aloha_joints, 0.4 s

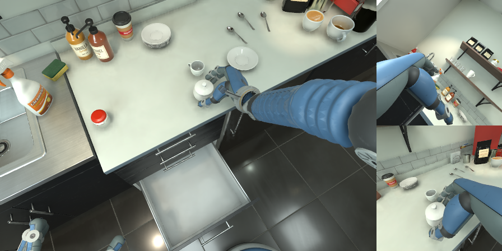R joints 114 -14 -18 93 10 25 78, 886 -330 953, 55 33 -77, 51 -86 0, 105, tips 27 9 198, 42 140 200, 11 140 200, -19 64 107. L joints 120 37 5 126 -43 87 52, 683 273 1153, 65 -76 -9, -75 -61 -24, 154, tips 26 17 196, 37 -167 198, 7 -168 200, -22 -169 194. Torso joints 359. Camera 517 62 1714, 35 -27 -90, -64 -77 -2
[2.099, 0.652, 0.091, 2.206, -0.750, 1.513, 0.909, 1.00, 0.026, 0.017, 0.196, 0.037, -0.167, 0.198, 0.007, -0.168, 0.200, -0.022, -0.169, 0.194, 1.982, -0.250, -0.318, 1.616, 0.170, 0.431, 1.364, 0.68, 0.027, 0.009, 0.198, 0.042, 0.140, 0.200, 0.011, 0.140, 0.200, -0.019, 0.064, 0.107, 0.359]

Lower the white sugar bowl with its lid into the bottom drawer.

[2.102, 0.652, 0.091, 2.207, -0.751, 1.512, 0.910, 1.00, 0.026, 0.017, 0.196, 0.037, -0.167, 0.199, 0.007, -0.168, 0.200, -0.022, -0.169, 0.194, 1.962, -0.263, -0.329, 1.599, 0.190, 0.429, 1.366, 0.69, 0.027, 0.009, 0.198, 0.042, 0.140, 0.200, 0.012, 0.141, 0.200, -0.019, 0.064, 0.107, 0.357]
